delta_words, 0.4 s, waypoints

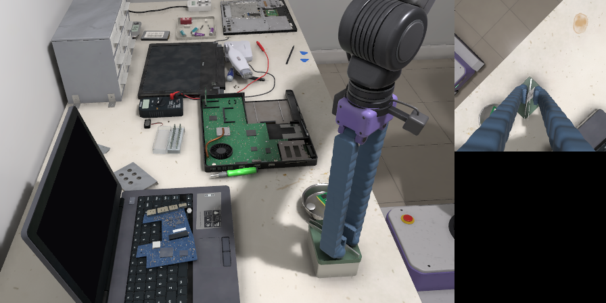R 202 669 580, 0 100 0, -74 0 -67, 17. Camera 748, -1 62 78, 100 2 0

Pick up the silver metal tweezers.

R right 0 close 17
